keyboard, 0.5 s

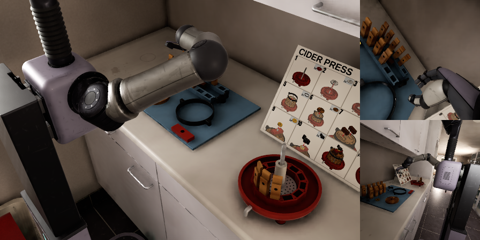R 44 699 1109, 0 100 0, 69 0 72, 26, tips 12 20 105, 20 58 105, 5 59 106, -8 34 55. Base. Camera 868, -4 63 78, 100 7 0

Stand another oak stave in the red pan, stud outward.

> a38 f23 w106 e6
